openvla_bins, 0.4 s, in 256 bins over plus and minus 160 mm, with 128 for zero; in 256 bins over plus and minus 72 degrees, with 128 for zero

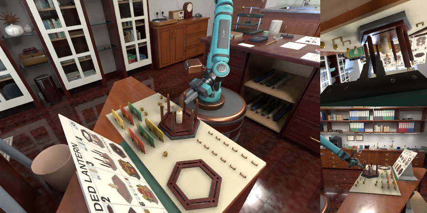R 126 -32 787, -77 64 -8, 49 49 -72, 13. Base. Camera 546, -5 -81 -58

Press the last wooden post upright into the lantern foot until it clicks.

128 133 132 128 128 128 0 128 128 128
